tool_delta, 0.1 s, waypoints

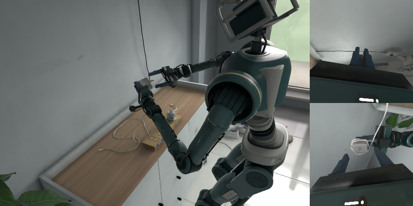R -45 499 1111, -89 0 -46, 40 48 -78, 78. L -139 506 1078, -43 -31 85, 13 -95 -28, 13. Base. Camera 809, -4 50 86, 100 8 0

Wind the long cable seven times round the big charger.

R500500500500501393500 L500500500500500500487 B500500500
